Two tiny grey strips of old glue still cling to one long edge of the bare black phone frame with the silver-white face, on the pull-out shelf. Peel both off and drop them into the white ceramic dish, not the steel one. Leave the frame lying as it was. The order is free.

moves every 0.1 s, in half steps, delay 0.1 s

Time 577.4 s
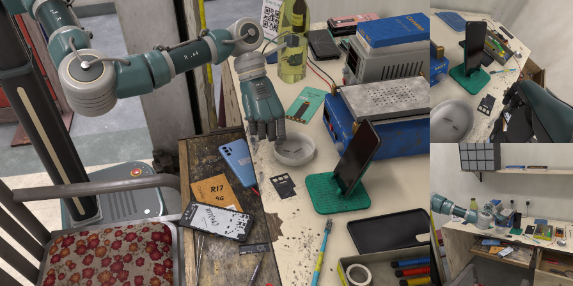C543 R516654413505600499525498403018t517524606i517570608m506543574r491540566l478539559e432603402

hold
hold
hold
hold
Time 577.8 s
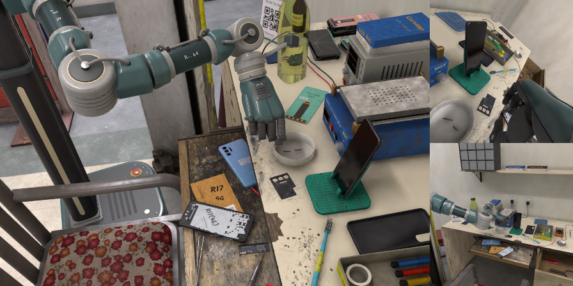C543 R516654412505600499525498403018t517524606i517570608m506543574r491540566l478539559e432603402

hold
hold
hold
hold
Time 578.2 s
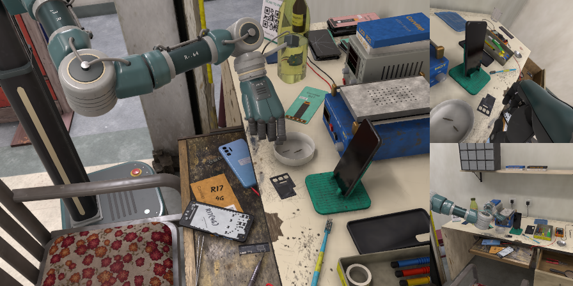C543 R516654412505600499525498403018t517524606i517570608m506543574r491540566l478539559e432603402

hold
hold
hold
hold
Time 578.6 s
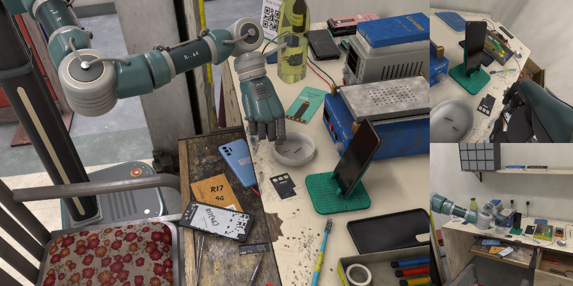C543 R516654413505600499525498403018t517524606i517570608m506543574r491540566l478539559e432603402

hold
hold
hold
hold
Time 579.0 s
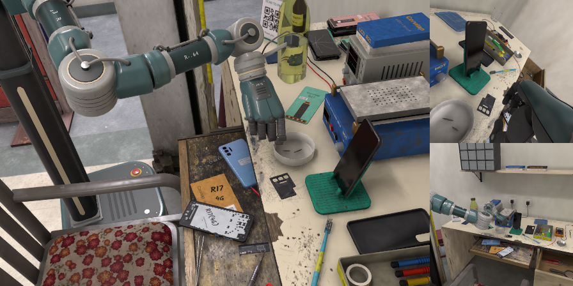C543 R516654413505600499525498403018t517524606i517570608m506543574r491540566l478539559e432603402

hold
hold
hold
hold
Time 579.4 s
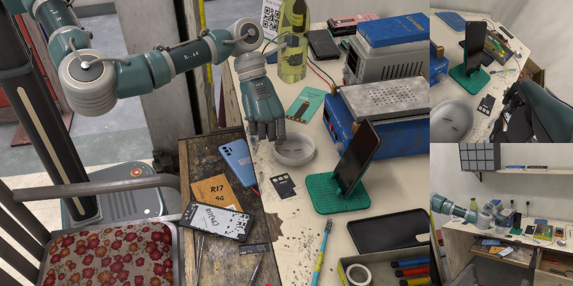C543 R516654413505600499525498403018t517524606i517570608m506543574r491540566l478539559e432603402

hold
hold
hold
hold
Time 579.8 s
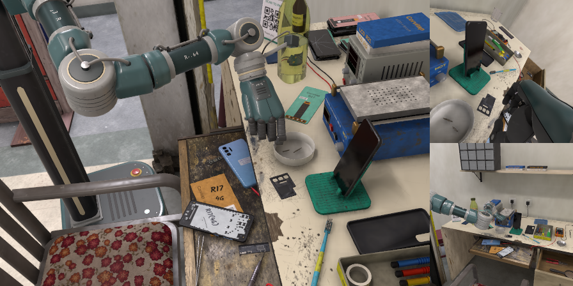C543 R516654413505600499525498403018t517524606i517570608m506543574r491540566l478539559e432603402

hold
hold
hold
hold
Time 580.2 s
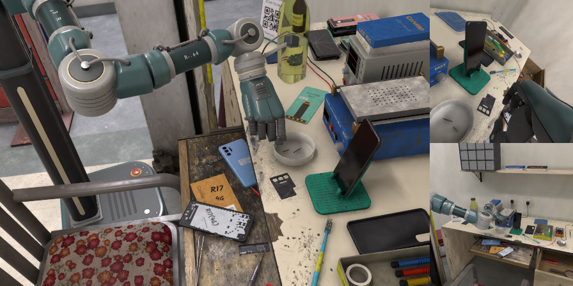C543 R516654413505600499525498403018t517524606i517570608m506543574r491540566l478539559e432603402

hold
hold
hold
hold
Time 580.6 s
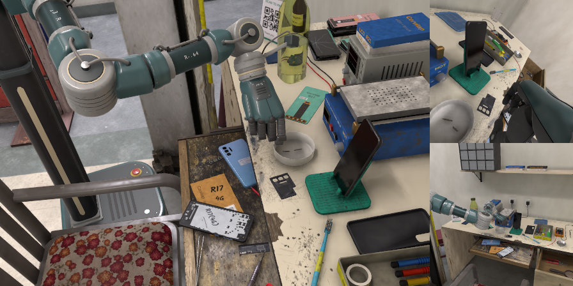C543 R516654413505600499525498403018t517524606i517570608m506543574r491540566l478539559e432603402

hold
hold
hold
hold
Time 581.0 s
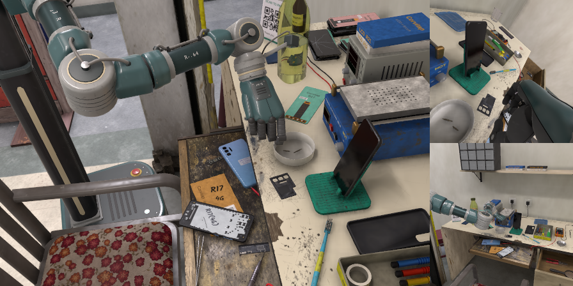C543 R516654413505600499525498403018t517524606i517570608m506543574r491540566l478539559e432603402

hold
hold
hold
hold
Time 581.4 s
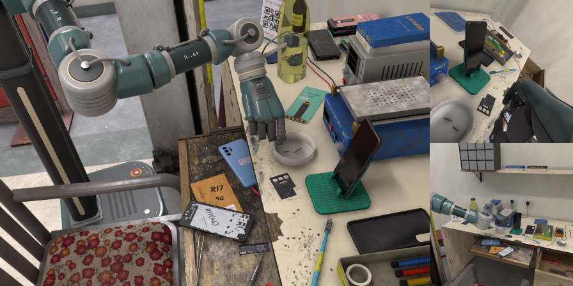C543 R516654413505600499525498403018t517524606i517570608m506543574r491540566l478539559e432603402

hold
hold
hold
hold
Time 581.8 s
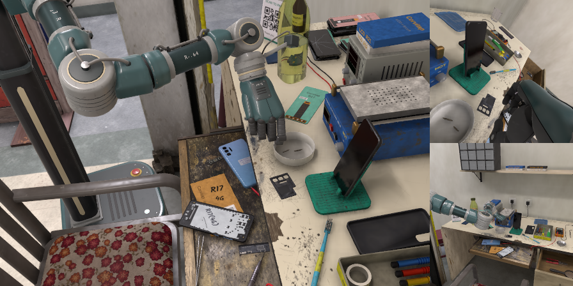C543 R516654413505600499525498403018t517524606i517570608m506543574r491540566l478539559e432603402

hold
hold
hold
hold
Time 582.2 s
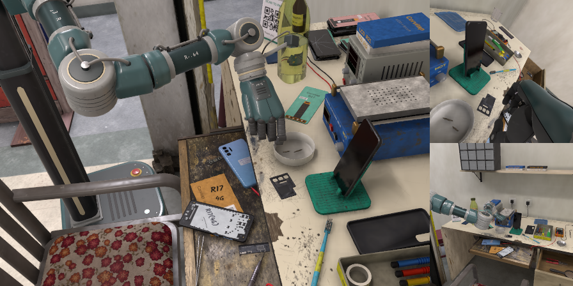C543 R516654413505600499525498403018t517524606i517570608m506543574r491540566l478539559e432603402

hold
hold
hold
hold
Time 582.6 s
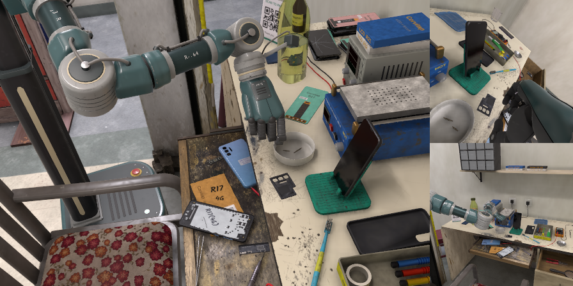C543 R516654413505600499525498403018t517524606i517570608m506543574r491540566l478539559e432603402

hold
hold
hold
hold
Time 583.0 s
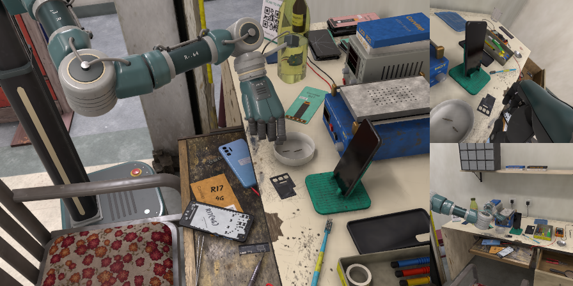C543 R516654413505600499525498403018t517524606i517570608m506543574r491540566l478539559e432603402

hold
hold
hold
hold
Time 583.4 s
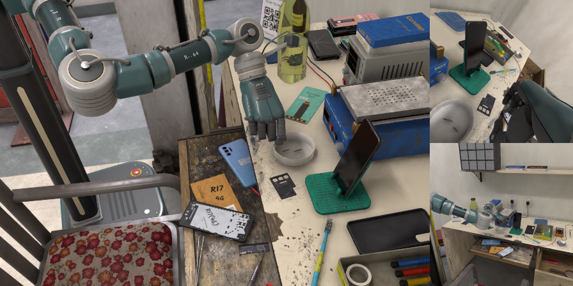C543 R516654413505600499525498403018t517524606i517570608m506543574r491540566l478539559e432603402

hold
hold
hold
hold
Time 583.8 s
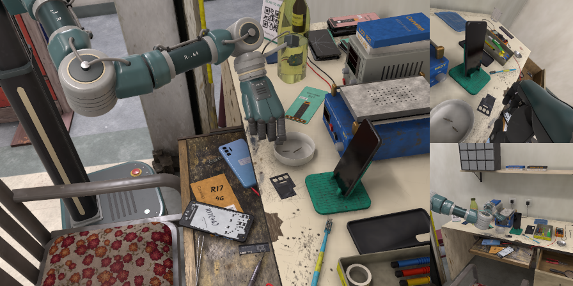C543 R516654413505600499525498403018t517524606i517570608m506543574r491540566l478539559e432603402

hold
hold
hold
hold
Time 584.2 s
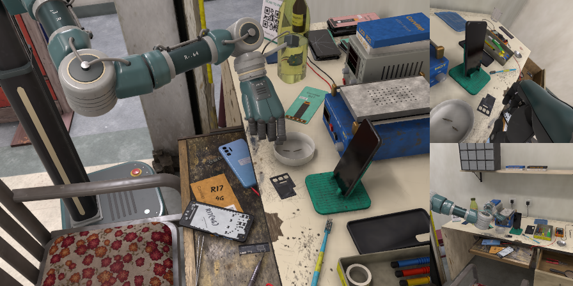C543 R516654413505600499525498403018t517524606i517570608m506543574r491540566l478539559e432603402

hold
hold
hold
hold
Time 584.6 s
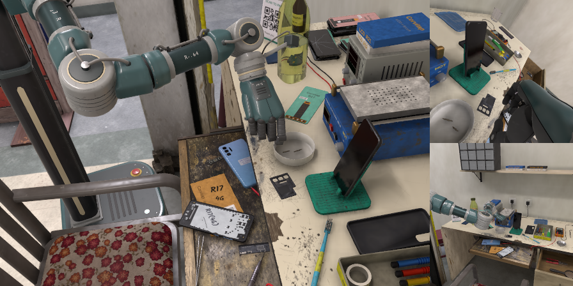C543 R516654413505600499525498403018t517524606i517570608m506543574r491540566l478539559e432603402

hold
hold
hold
hold
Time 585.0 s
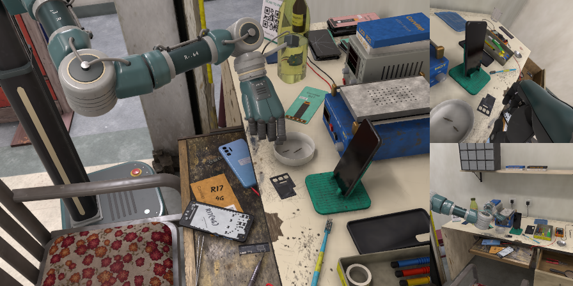C543 R516654413505600499525498403018t517524606i517570608m506543574r491540566l478539559e432603402

hold
hold
hold
hold
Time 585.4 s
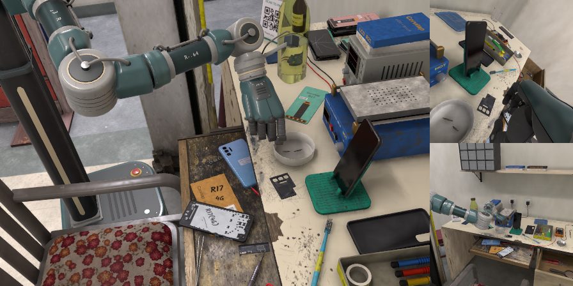C543 R516654413505600499525498403018t517524606i517570608m506543574r491540566l478539559e432603402

hold
hold
hold
hold
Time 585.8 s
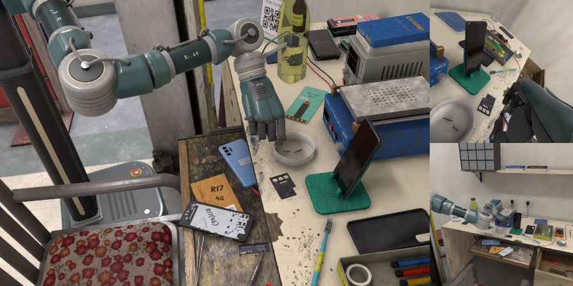C543 R516654413505600499525498403018t517524606i517570608m506543574r491540566l478539559e432603402

hold
hold
hold
hold
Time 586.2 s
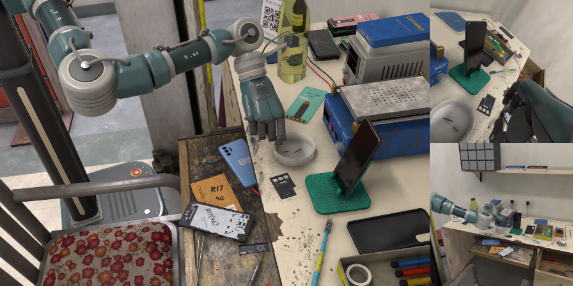C543 R516654413505600499525498403018t517524606i517570608m506543574r491540566l478539559e432603402

hold
hold
hold
hold
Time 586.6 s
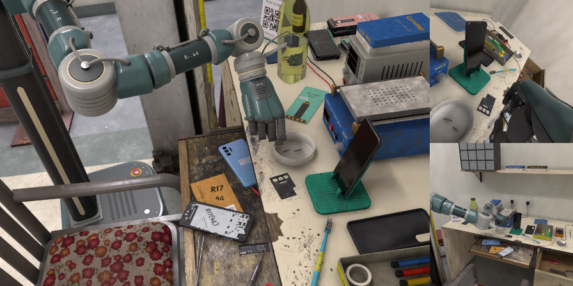C543 R516654413505600499525498403018t517524606i517570608m506543574r491540566l478539559e432603402

hold
hold
hold
hold
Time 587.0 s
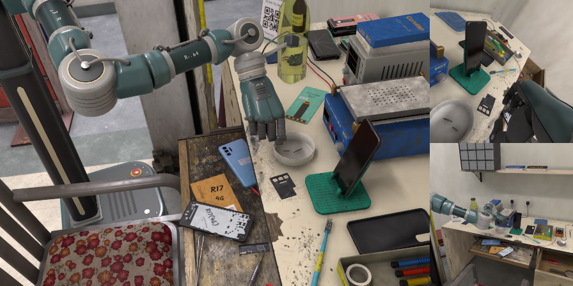C543 R516654413505600499525498403018t517524606i517570608m506543574r491540566l478539559e432603402

hold
hold
hold
hold
